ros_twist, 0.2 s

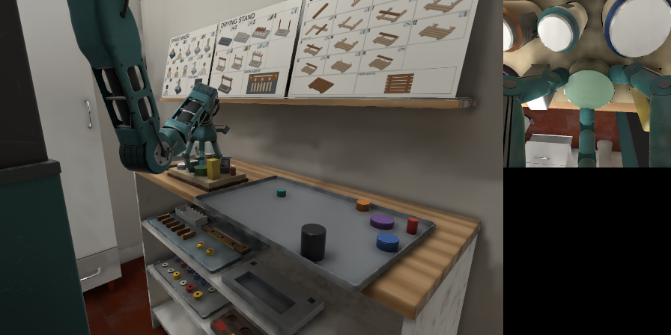R 432 127 53, -2 9 -100, -70 -71 -5, 48, tips 0 -30 151, 30 17 152, -28 16 151. Camera -217 -525 287, 79 55 -25, 57 -82 -1

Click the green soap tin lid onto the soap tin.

twist: {linear: {x: 0.001, y: 0.000, z: 0.018}, angular: {x: 0.00, y: 0.00, z: 0.00}}
gripper: {position: 0.034}
thumb: {thumb_x: 0.000, thumb_y: 0.000, thumb_z: 0.000}
index: {index_x: 0.000, index_y: 0.000, index_z: 0.000}
middle: {middle_x: 0.000, middle_y: 0.000, middle_z: 0.000}
